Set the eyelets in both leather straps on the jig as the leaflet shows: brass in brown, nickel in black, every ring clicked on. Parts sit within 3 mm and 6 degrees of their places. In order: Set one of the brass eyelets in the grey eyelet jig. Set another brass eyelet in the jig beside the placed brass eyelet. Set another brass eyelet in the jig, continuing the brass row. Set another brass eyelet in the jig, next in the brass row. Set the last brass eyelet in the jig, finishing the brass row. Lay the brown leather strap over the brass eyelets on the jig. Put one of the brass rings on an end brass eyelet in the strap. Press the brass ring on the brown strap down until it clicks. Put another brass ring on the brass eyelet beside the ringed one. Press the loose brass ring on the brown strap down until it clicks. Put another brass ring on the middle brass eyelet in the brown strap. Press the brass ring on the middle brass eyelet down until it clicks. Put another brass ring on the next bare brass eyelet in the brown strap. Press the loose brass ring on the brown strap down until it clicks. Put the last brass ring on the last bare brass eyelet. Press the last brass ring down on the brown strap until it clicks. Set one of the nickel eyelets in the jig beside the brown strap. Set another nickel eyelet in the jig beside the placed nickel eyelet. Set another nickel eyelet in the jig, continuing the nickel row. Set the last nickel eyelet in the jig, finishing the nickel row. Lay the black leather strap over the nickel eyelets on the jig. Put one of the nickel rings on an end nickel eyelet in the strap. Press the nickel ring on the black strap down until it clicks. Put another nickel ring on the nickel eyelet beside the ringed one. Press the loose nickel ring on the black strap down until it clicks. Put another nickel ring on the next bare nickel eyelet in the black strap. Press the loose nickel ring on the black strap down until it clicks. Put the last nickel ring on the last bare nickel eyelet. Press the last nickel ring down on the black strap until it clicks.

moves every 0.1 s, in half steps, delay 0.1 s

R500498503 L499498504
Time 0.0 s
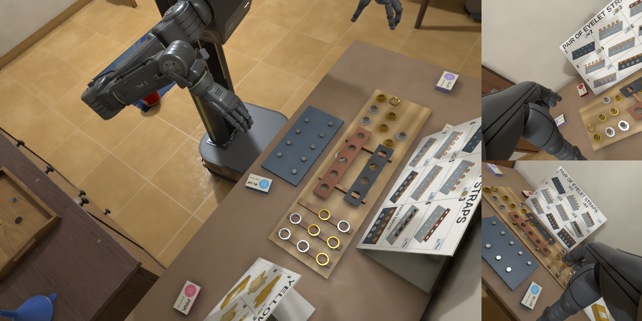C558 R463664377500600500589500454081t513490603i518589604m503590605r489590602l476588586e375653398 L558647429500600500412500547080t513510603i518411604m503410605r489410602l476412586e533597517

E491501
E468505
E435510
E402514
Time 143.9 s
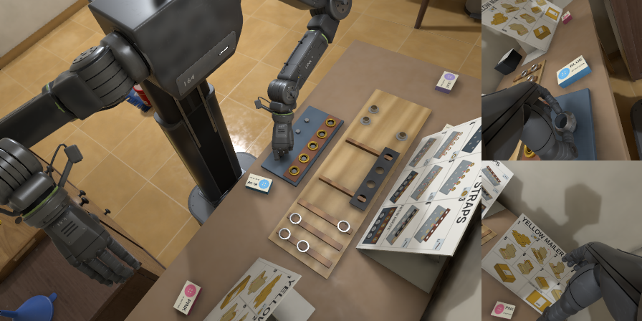C558 R422627284500600500573500432081t513490603i518589604m503590605r489590602l476588586e342615326 L489723384497600502514499599017t514483592i514442592m506462552r492464547l482465543e536654464

L501524502
L499518503t500495498i501507498
L501512502t500498499i500503499
Lt500501500i500499500
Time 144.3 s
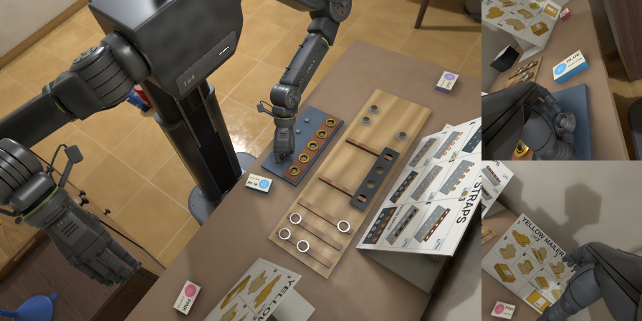C558 R422627284500600500573500432081t513490603i518589604m503590605r489590602l476588586e342615326 L489727384496600502514498599017t514483592i514442593m506462552r492464547l482465543e535655463

Lt500502500
Lt500503500i500498500
Lt499505500i499493500m500501503r500500501l500500501
L499500503t499505499i499492499m500501506r500501503l500501503
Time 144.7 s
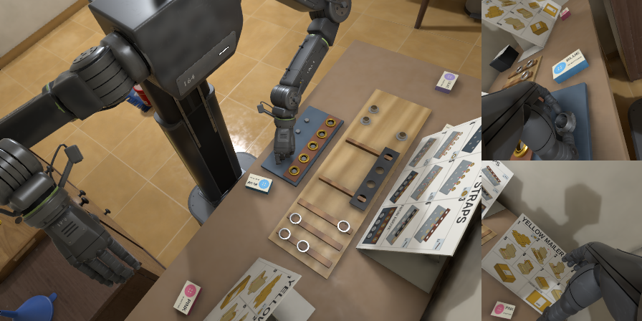C558 R422627284500600500573500432081t513490603i518589604m503590605r489590602l476588586e342615326 L490727384496600502514498599019t513484592i514441592m506462552r492464547l482465543e535655463

Lt500503499m500502506r500503504l501502504
Lt500501499m500501506r500502505l501501505
Lm500500504r500500504l500500503
Lr500500503l500500502
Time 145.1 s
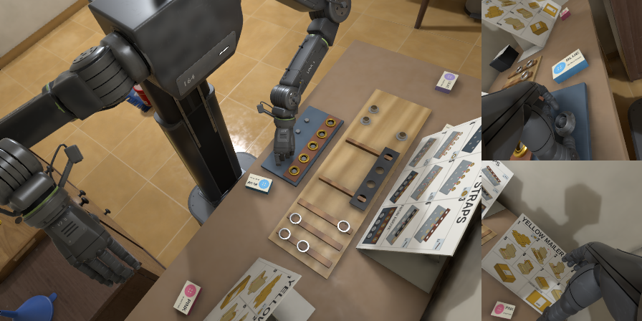C558 R422627284500600500573500432081t513490603i518589604m503590605r489590602l476588586e342615326 L490728384496600502514498599027t513488591i513434592m506464559r492467551l482467547e535655463

Lm500500502l500500501
Lr500500502l500500501
Ll500500501
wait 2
L499484503501500502500
L501464502
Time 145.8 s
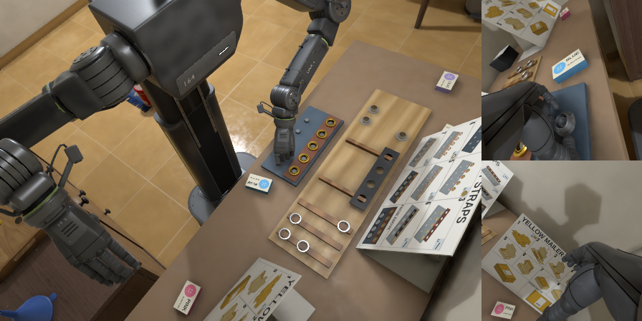C558 R422627284500600500573500432081t513490603i518589604m503590605r489590602l476588586e342615326 L490727384496600502514498599027t513488590i513434592m506464562r492466555l482467549e535655463

L510438505
L528420513
L564424527499500498500
L599438541
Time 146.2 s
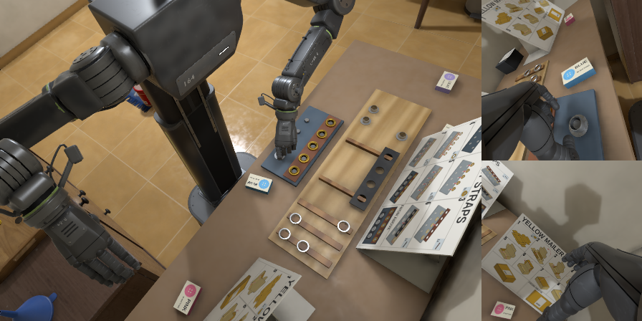C558 R422627284500600500573500432081t513490603i518589604m503590605r489590602l476588586e342615326 L492717385495600502514498599027t513488590i513433592m506464562r492466555l482467549e538651465

L627462552
L642478557499500498500
L649492559
L651498558497500497500
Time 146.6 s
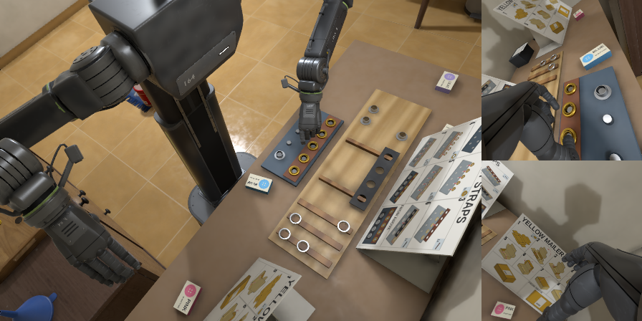C558 R422627284500600500573500432081t513490603i518589604m503590605r489590602l476588586e342615326 L513711393496600502514498599027t513488590i513433592m506464562r492466555l482467549e543635475

L651502558
L651504558499500496500
L648508557499498496500
L643514555
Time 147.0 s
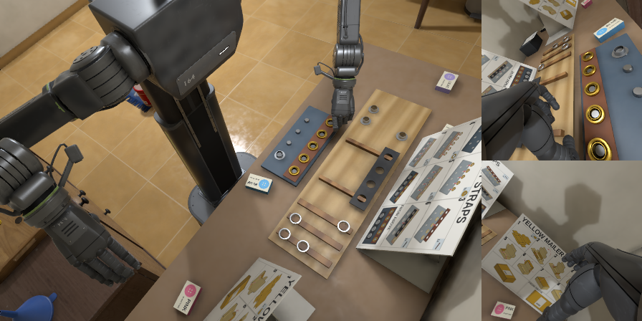C558 R422627284500600500573500432081t513490603i518589604m503590605r489590602l476588586e342615326 L537712402497600501515499599027t513488590i513433592m506464562r492466555l482467549e544622481

L626528550497500497500
L606538541
L571548529497500497500
L541550517
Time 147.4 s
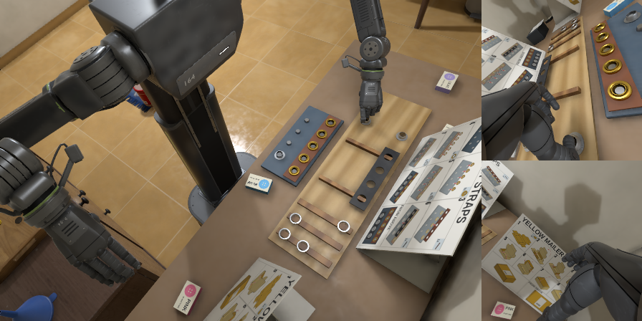C558 R422627284500600500573500432081t513490603i518589604m503590605r489590602l476588586e342615326 L556716409498600501514500599027t513488590i513433592m506464562r492466555l482467549e544621481

L514538508
L501522504
hold
hold
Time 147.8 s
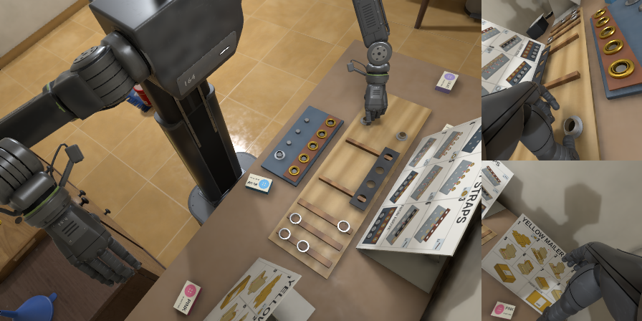C558 R422627284500600500573500432081t513490603i518589604m503590605r489590602l476588586e342615326 L561723411499600500514500599027t513488590i513433592m506464562r492466555l482467549e544626479

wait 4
L498498501
hold
hold
L499516503
L499532503t500497500i500503500
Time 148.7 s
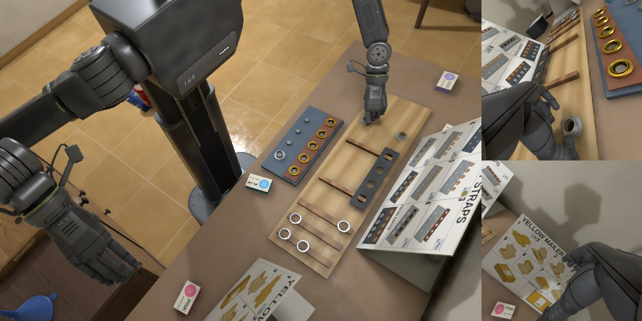C558 R422627284500600500573500432081t513490603i518589604m503590605r489590602l476588586e342615326 L561723411499600500514500599027t513488590i513433592m506464562r492466555l482467549e544626479

L497538503501500497500t500495500i500505500
L498534501t501495500
Li501505500
L498510501i501505500
